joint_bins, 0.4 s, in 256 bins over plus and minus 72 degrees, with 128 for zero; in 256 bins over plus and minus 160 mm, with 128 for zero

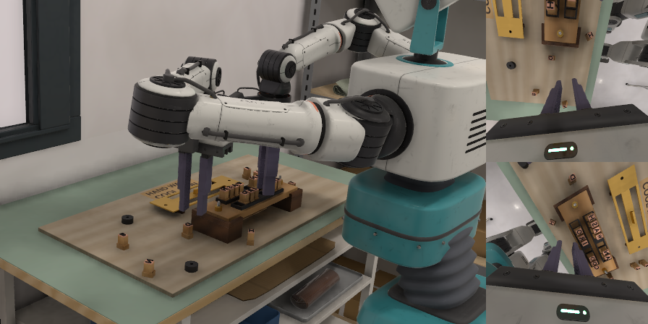R joints 107 1 -101 98 106 -78 36, 349 67 115, 0 -1 -100, 85 -53 1, 27. L joints 105 64 -101 124 97 -88 -13, 370 263 114, 1 -1 -100, -95 -31 0, 27. Torso joints 358. Base. Camera -451 1110 615, 61 -73 -32, -75 -66 8

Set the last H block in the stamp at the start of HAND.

123 108 122 115 126 136 160 54 125 157 127 123 121 124 109 54 128 128 128 128
